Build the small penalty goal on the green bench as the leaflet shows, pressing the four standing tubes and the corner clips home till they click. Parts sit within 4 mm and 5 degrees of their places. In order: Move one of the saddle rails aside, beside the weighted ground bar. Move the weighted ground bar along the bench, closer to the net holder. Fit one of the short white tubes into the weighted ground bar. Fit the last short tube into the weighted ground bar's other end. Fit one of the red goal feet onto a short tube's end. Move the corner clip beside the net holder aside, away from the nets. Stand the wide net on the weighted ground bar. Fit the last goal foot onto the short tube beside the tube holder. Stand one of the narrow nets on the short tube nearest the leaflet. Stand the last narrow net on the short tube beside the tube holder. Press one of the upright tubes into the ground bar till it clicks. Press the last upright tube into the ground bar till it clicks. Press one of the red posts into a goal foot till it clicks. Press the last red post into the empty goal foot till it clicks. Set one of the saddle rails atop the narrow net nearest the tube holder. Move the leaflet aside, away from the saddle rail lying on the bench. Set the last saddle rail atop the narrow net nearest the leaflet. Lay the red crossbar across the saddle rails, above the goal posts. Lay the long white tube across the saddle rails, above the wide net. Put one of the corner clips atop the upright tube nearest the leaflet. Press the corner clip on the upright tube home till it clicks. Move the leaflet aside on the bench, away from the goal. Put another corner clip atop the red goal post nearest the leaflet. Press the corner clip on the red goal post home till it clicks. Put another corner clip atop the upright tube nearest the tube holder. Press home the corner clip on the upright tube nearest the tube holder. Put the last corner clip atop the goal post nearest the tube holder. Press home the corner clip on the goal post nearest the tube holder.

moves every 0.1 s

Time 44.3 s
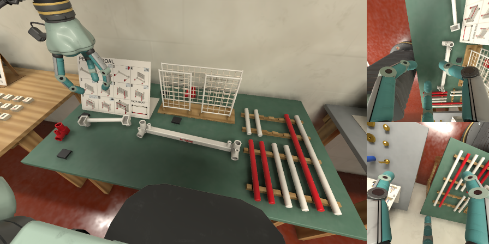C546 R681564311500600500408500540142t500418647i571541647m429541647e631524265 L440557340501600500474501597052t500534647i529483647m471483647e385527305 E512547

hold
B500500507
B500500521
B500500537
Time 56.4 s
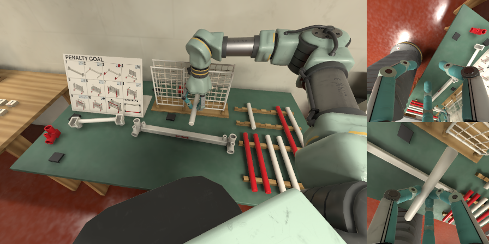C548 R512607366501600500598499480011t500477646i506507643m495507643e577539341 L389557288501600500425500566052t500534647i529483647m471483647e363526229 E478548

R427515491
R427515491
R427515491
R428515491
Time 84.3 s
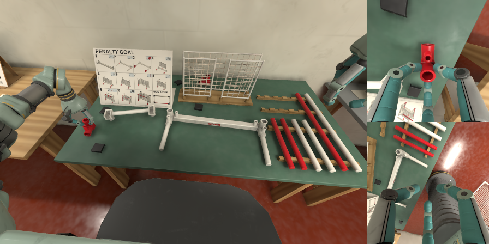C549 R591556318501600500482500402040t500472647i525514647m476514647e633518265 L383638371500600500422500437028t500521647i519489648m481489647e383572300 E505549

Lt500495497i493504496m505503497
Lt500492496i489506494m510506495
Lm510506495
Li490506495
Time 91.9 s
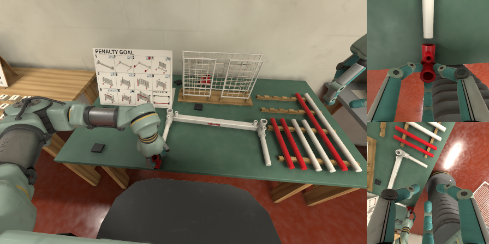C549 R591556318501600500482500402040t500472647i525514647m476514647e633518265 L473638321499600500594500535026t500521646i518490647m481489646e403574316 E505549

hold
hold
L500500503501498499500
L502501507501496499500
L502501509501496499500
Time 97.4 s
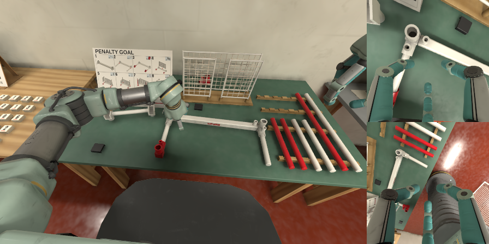C549 R591556318501600500482500402040t500472647i525514647m476514647e633518265 L498630371512593536567466566063t500540647i534480647m466480646e424573325 E505549

L537501558516482485500e536501507
L536502556516483484500e539503506
L535502556515484484500e543503505
L534502554515485484500e545503503
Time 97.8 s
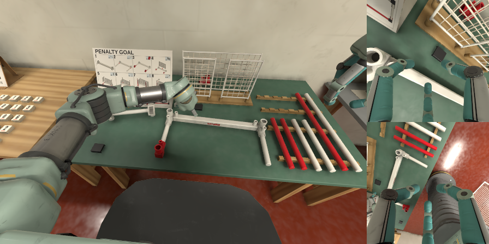C549 R591556318501600500482500402040t500472647i525514647m476514647e633518265 L511631392518582555544444570063t500540647i534480647m466480646e438573327 E505549

L533501552514486484500e548506500
L528500544513488486500e546505499
L522500534510491489500e540504497
L512500520507495493500e527502498
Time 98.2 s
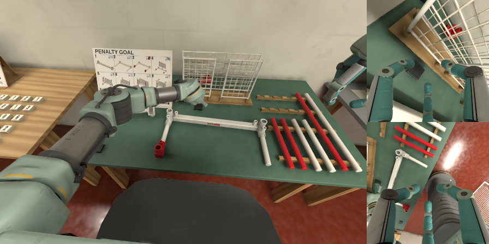C549 R591556318501600500482500402040t500472647i525514647m476514647e632518265 L521632408521570569523428566063t500540647i534480647m466480646e453574328 E505549

L505499509
hold
hold
L499499498500500500500
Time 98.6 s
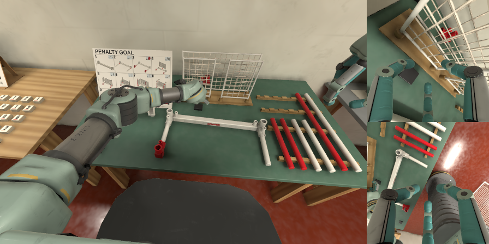C549 R591556318501600500482501402040t500472647i525514647m476514647e633518265 L523632411522567571520426564063t500540647i534480647m466480646e456574327 E505549

hold
L500500498500499500500
L500506498500496500500
L501514497500492500500e520505496
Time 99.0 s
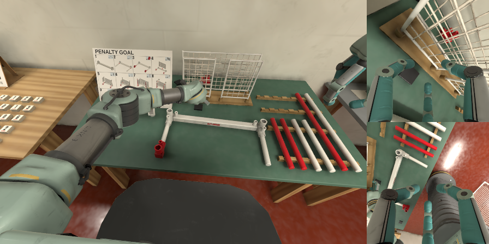C549 R591556318500600500482500402040t500472647i525514647m476514647e632518265 L523633411520567571518426564063t500540647i534480647m466480646e457574327 E505549

L502523497500491500500e528507495
L501526497500491500500e529508493
L500525498e525509493
L499520498e519509494
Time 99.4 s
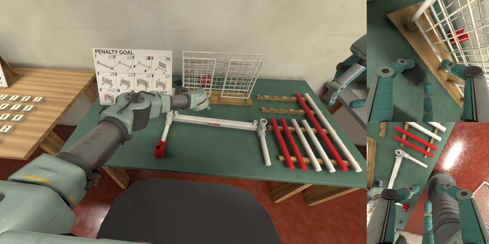C549 R591556318500600500481500402040t500472647i525514647m476514647e632518265 L524641411514567573512426566063t500540647i534480647m466480646e465576325 E505549

L499512498e513506496
hold
L499499498
hold
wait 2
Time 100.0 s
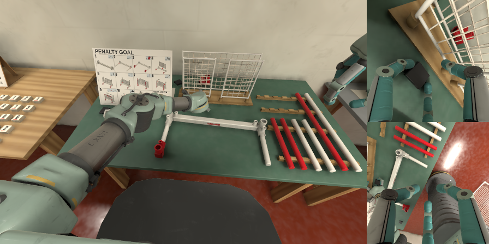C549 R591556318500600500482500402040t500472647i525514647m476514647e632518265 L524645411513567573512426566063t500540647i534480647m466480646e467577325 E505549

hold
L498498498
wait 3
Lt500498500i497502499m502501500
Lt500491498i488507497m511506498
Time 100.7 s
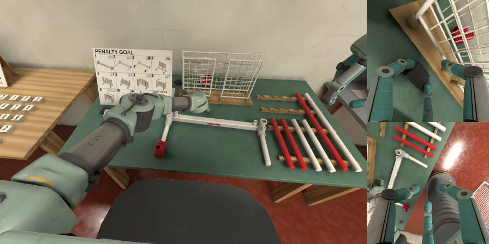C549 R591556318500600500482500402040t500472647i525514647m476514647e632518265 L524645411513567573512426566061t500539647i533481646m466481646e467577325 E505549

Lt500498499i497502499m503501499
Lt500490498i488507497m512507497
Lt500502501i502498501m499499501e505499499
L499499498
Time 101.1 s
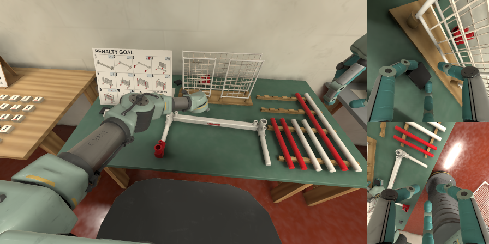C549 R591556318500600500482500402040t500472647i525514647m476514647e632518265 L524645411513567573512426566052t500533646i530484646m469484646e467577325 E505549

L499499498i503496501m499497501
Lm500498501
Li500499500m500499500
Li499500500
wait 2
Li494504501m506504501
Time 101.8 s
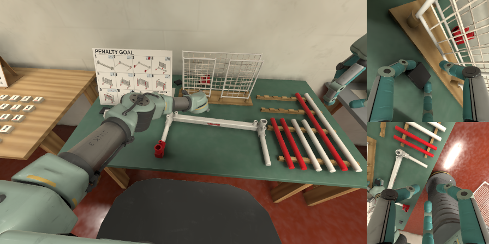C549 R591556318500600500482500402040t500472647i525514647m476514647e632518265 L524645411513567573512426566056t500536646i531482647m469482647e467576325 E505549

hold
Li495503501
Li494503501m507503500
Li492502501m509502500
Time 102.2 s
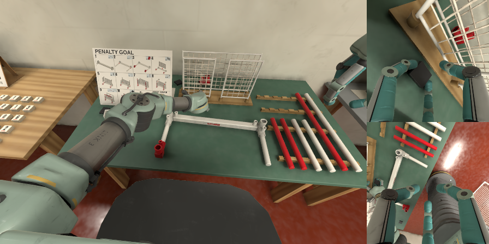C549 R591556318500600500482500402040t500472647i525514647m476514647e632518265 L524645411513567573512426566053t500536646i530484649m470485649e467576325 E505549

Li491501500
hold
hold
hold
L498486498
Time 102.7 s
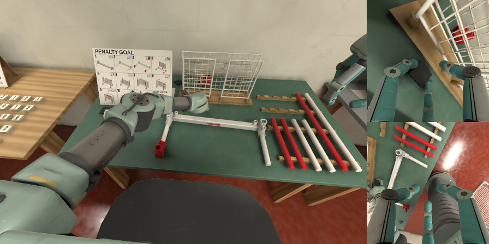C549 R591556318500600500482500402040t500472647i525514647m476514647e632518265 L524645411513567573512426566052t500536646i530485650m471485650e467576325 E505549

L498473498
L498453499e489466510
L499441498e488457510
L499432498e491452510
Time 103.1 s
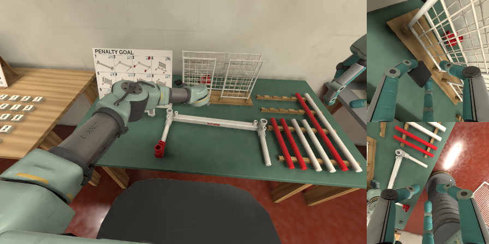C549 R591556318500600500482500402040t500472647i525514647m476514647e632518265 L524632411513567573512426566052t500536646i530484650m471485650e463566328 E505549

L499433498e492453506
L499442499e494461503
L499455499e498472501
L498473499e499486500
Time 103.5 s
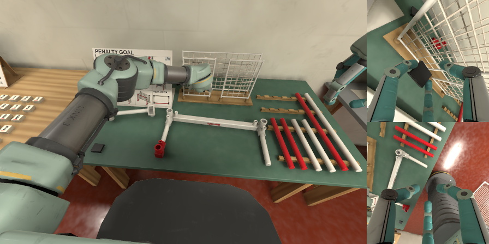C549 R591556318500600500482500402040t500472647i525514647m476514647e632518265 L524612411513567573512426566052t500536646i530484650m471485650e459551330 E505549

L499486499e501497500
Le503502500
hold
hold
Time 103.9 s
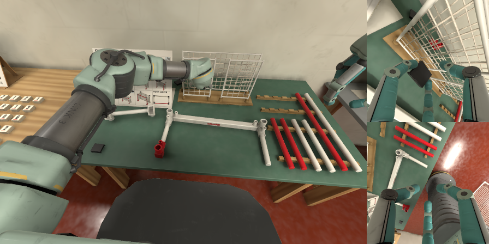C549 R591556318501600500482500402040t500472647i525514647m476514647e632518265 L524609411513567573512426566052t500536646i530484650m471485650e459549330 E505549

R499498498 L499498498
R499494498e499495502 L499494498e503499500
R498487499e499488502 L498487498e503492500
R498478499e498479503 L498478499e503483500
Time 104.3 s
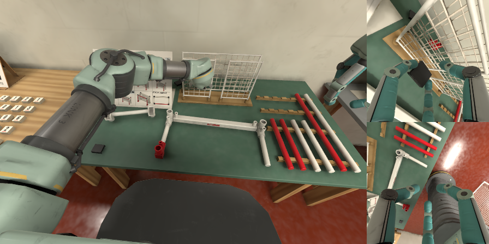C549 R591556318500600500482500402040t500472647i525514647m476514647e632518265 L524609410513567573512426566052t500536646i530484650m471485650e459549330 E505549

R498470499500500500500e498474503 L498471498e503476500
R499466499e498471502 L499467498e503473500
R499467499e498471502 L499468498e503474500
R499472499e499473502 L499472498e504477500
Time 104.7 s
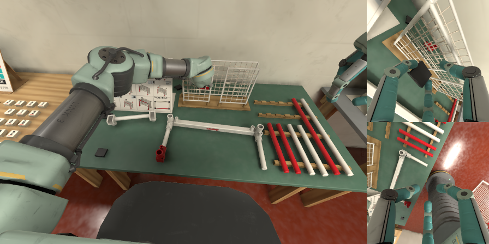C549 R591554318500600500482500402040t500472647i525514647m476514647e632518265 L524607410513567573512426566052t500536646i530484650m471485650e459549330 E505549

R499473499e499474503 L499473499e503477500
R499472499e499474503 L499472499e503477500
R499472499e499474502 L499472499e503477500
R498476498e500477502 L499476498e504480500
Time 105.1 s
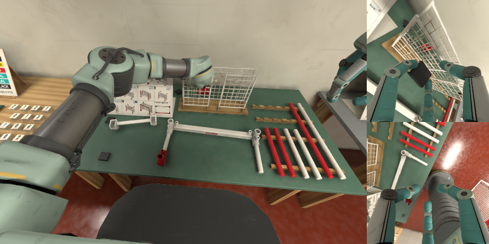C549 R591554318500600500482500402040t500472647i525514647m476514647e632518265 L524607410513567573512426566052t500536646i530484650m471485650e459549329 E505549

R498484498e501483503 L498484498e504486500
L499492498
hold
hold
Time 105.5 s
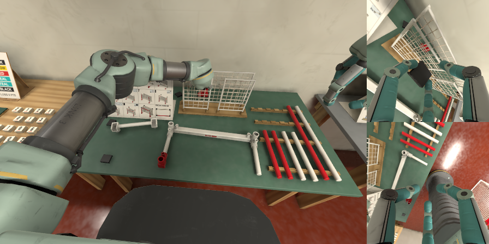C549 R591557318500600500482500402040t500472647i525514647m476514647e632519265 L524609410513567573512426566052t500536646i530484650m471485650e459550330 E505549

hold
hold
hold
L486492494
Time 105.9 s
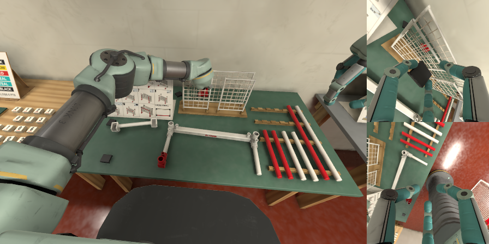C549 R591556318500600500482500402040t500472647i525514647m476514647e632518265 L524609410513567573512426566052t500536646i530484650m471485650e459549329 E505549

L473488490
L454485484500501500500
L441486479500502500500
L430489475
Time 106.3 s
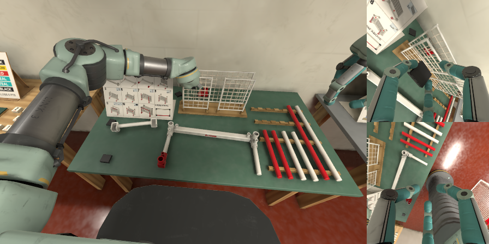C549 R591556318500600500482500402040t500472647i525514647m476514647e632518265 L508605405514567573513426565052t500536646i530484650m471485650e443544330 E505549

L427493473500502499500e426487488
L426498473500502500500
L427500474500502500500
L427502473499502500500
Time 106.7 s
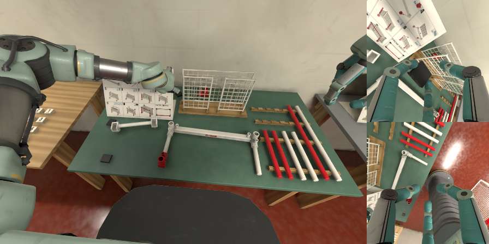C549 R591556318500600500482500402040t500472647i525514647m476514647e633518265 L483604396516567573514425565052t500536646i530484650m471485650e417540324 E505549

L427501473499502500500e432502468
L426501473499503500500e434501462
L426501474e438502458
L426503474500502500500e440505453
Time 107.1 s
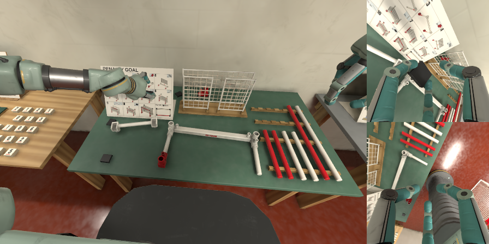C549 R591556318500600500482500402040t500472647i525514647m476514647e633518265 L460605388518567572516426565052t500536646i530484650m471485650e393540311 E505549

L428504474500502500500e446507451
L430510474500502500500e451512449
L433515475500502500500e456520448
L436523477500502500500e464523452
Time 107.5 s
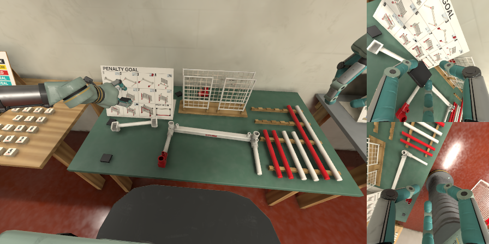C549 R591555318500600500481500402040t500472647i525514647m476514647e633518265 L432609378520567572518426565052t500536646i530484650m471485650e374544293 E505549

L441529479500502500500e471524457
L446537480500502500500e478522464
L450542481500502500500
L454546483500502500500
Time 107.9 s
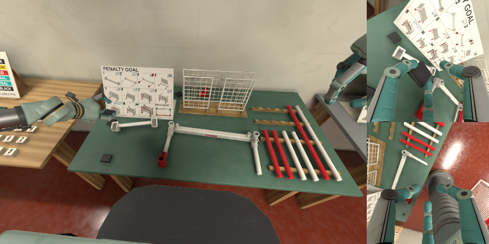C549 R592556318500600500482500402040t500472647i525514647m476514647e633518265 L416620373522567571519426564052t500536646i530484650m471485650e365552278 E505549

L456547484500502500500
L457548484500502500500e495520484
L457548484e497523487
L457548483500502500500e499523491
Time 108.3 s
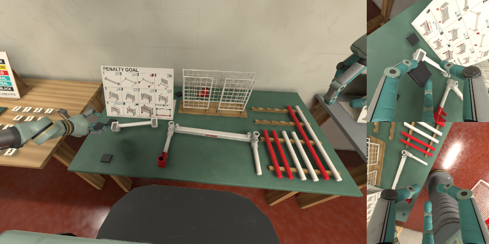C549 R591556318500600500482500402040t500472647i525514647m476514647e633518265 L398640367524567570521426564052t500536646i530484650m471485650e362560272 E505549

L457548484
L457548484
L460547485501501500500
L470546488
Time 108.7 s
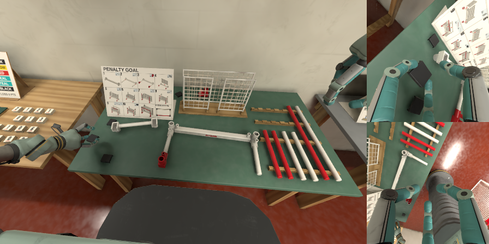C549 R592556318500600500482500402040t500472647i525514647m476514647e633519265 L383658362525567570522426563052t500536646i530484650m471485650e363567270 E505549

L481542492500501501500
L492533496
L498522498
L500511498
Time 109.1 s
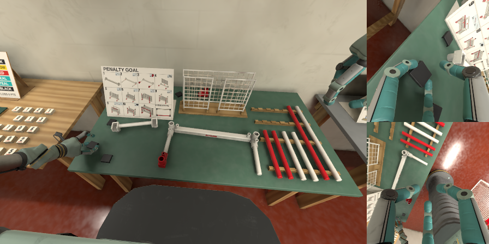C549 R592556318500600500482500402040t500472647i525514647m476514647e633518265 L380670360526567570523426563052t500536646i530484650m471485650e366576273 E505549

hold
hold
hold
hold
hold
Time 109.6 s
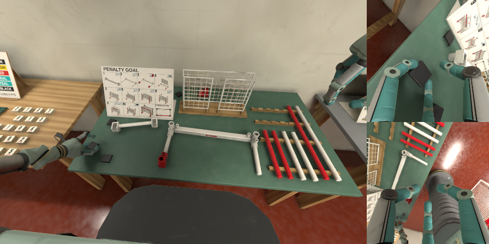C549 R591556318501600500482500402040t500472647i525514647m476514647e633518265 L380670360525567570523426563052t500536646i530484650m471485650e367577273 E505549

hold
L502498500
L503498500
hold
hold
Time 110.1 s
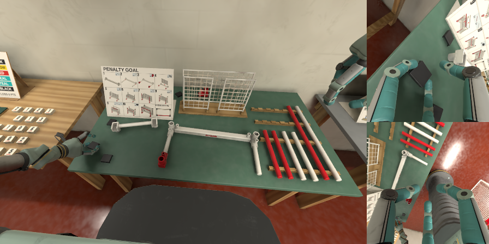C549 R592556318501600500482500402040t500472647i525514647m476514647e633518265 L380670360525567570523426563052t500536646i530484650m471485650e367577273 E505549

hold
Li494501499m506501499
Li499500500m501500500
Lt500501500i501499500m499499500
Lt500503500i502499500m498499500
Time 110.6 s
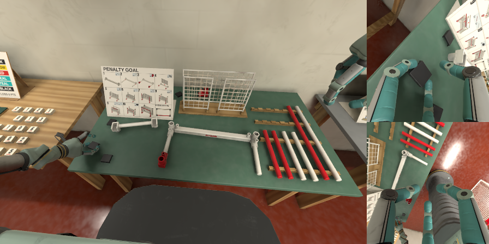C549 R591556318501600500482500402040t500472647i525514647m476514647e633518265 L380670360525567570523426563054t500536646i531484651m469484650e367577273 E505549

Lt500504500i503498499m497498499
Lt500506500i505497499m495497499
Lt500504500i506496497m495496497
Lt500500501i502498497m498497497
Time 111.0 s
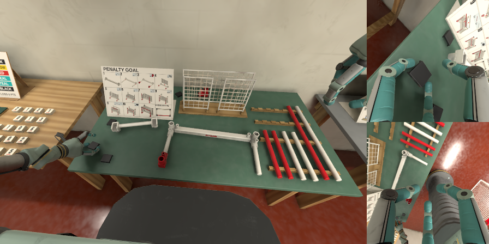C549 R591556318501600500482500402040t500472647i525514647m476514647e633518265 L380670360525567570523426563065t500542646i535481649m465481648e367577273 E505549

Lt500496500i499500498m501499498
Lt500495500i497501499m502500499
Lm502501500
hold
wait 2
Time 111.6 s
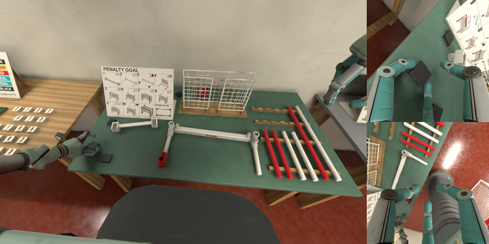C549 R591556318501600500482500402040t500472647i525514647m476514647e633518265 L380670360525567570523426563059t500537647i533481647m467481647e367577273 E505549

L501488499
L501477499i499500500
L500464499
L501458499
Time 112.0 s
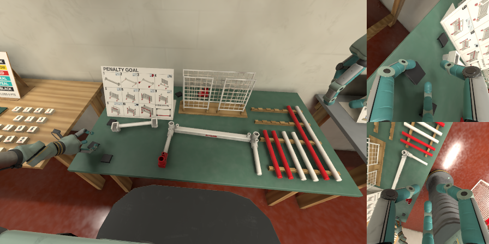C549 R592556318501600500482500402040t500472647i525514647m476514647e633518265 L380662361525567570523426563059t500537647i532481647m467481647e365572272 E505549

L501456499
L502458499
L501462498
L501465499
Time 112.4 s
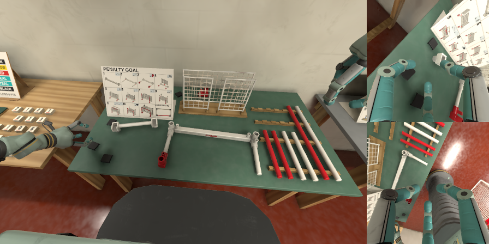C549 R592556318501600500482500402040t500472647i525514647m476514647e633518265 L380648360525567570523426563058t500537647i532481647m467481647e362560269 E505549

L500472499
L501482500
L500492499
hold
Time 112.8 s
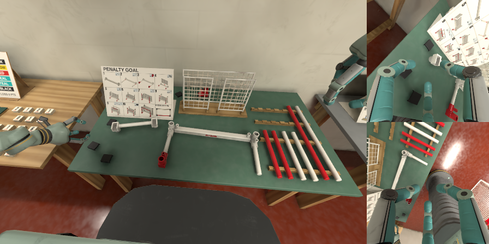C549 R591556318501600500482500402040t500472647i525514647m476514647e633518266 L380643361525567570523426563058t500537647i532481647m467481647e361554268 E505549

hold
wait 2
L501497501501500500500
L502494504502499500500
L502491508503498500500
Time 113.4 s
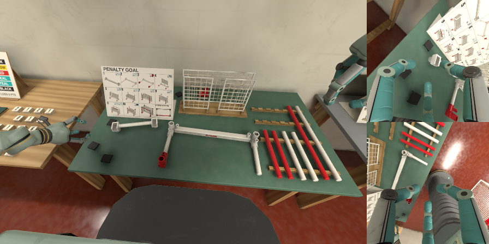C549 R591556318501600500482500402040t500472647i525514647m476514647e633518265 L381643361525567570523426563058t500537647i532481647m467481647e361555268 E505549

L503487512503497501500
L503483516504497501500
L504479520504496502500
L504477522504495502500
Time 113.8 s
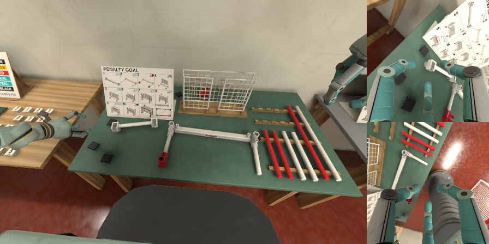C549 R592556318501600500482500402040t500472647i525514647m476514647e633518265 L381638367522564574521423560058t500537647i532481647m467481647e361555269 E505549

L506474523504494502500
L506471523504494502500e503502506
L507469523504493502500e503503507
L508468522503493501500e503503506
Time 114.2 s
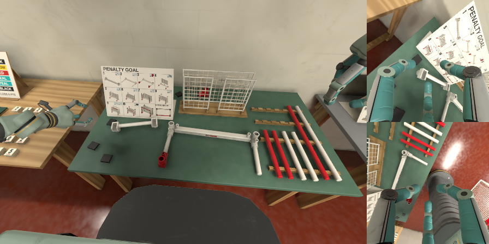C549 R592556318500600500482500402040t500472647i525514647m476514647e633518265 L383628375514561578518421558058t500537647i532481647m467481647e362555271 E505549

L510467520501493501500e504502509
L512466517499494500500e504502509
L514466513497495500500e504502509
L515467509495495499500e504502509
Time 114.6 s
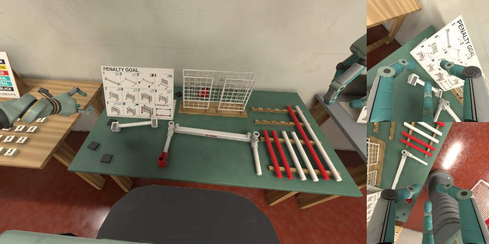C549 R591556318501600500482500402040t500472647i525514647m476514647e633518265 L386617382508561579514421560058t500537647i532481647m467481647e363555273 E505549

L513471503492493498500e504501509
L507476497489491498500e504503508
L499483491487488498500e504502509
L493489486485485498500e504500509
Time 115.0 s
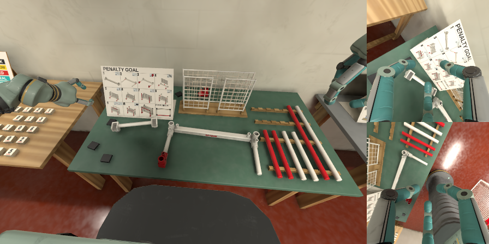C549 R591556318500600500482500402040t500472647i525514647m476514647e633518265 L389609382502570572506429570058t500537647i532481647m467482647e363556275 E505549

L489492481484483498500e504499509
L490492478483482498500e504501508
L492492475483482497500e504501509
L495491473483482496500e504501508
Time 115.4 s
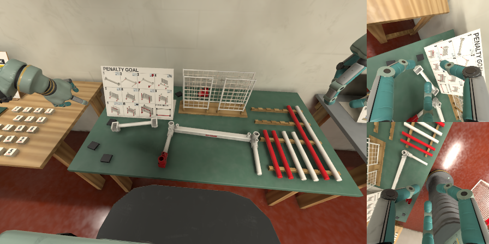C549 R591556318501600500482500402040t500472647i525514647m476514647e633518265 L385607375491583555488444582058t500537647i532481647m467482647e364556277 E505549

L497490472484482495500e504498509
L500489470484483495500e504499508
L503489470484484494500e504500508
L506488469484485494500e505501510
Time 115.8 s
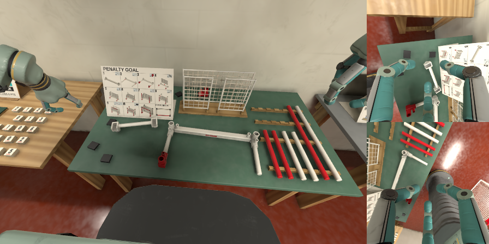C549 R591556318501600500482500402040t500472647i525514647m476514647e633518265 L384604366487591539469459586058t500537647i532481647m467482647e365555278 E505549

L508488470485486493500e504500508
L510488471486487493500e504500508
L511487473487488493500e504499508
L512487475488489494500e504502507
